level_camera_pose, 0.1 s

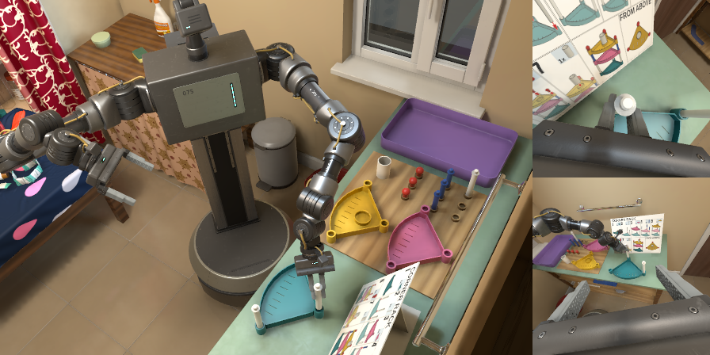R -423 915 818, 82 53 -20, -24 0 -97, 110. L 25 1303 680, 7 79 -61, -99 0 -11, 18. Base. Camera 1444, -7 75 66, 100 10 0
R394729454582553480476500403110 L506826420507579439401500489018 B500500500

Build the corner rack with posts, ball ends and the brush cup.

L506827420507579439401500489000
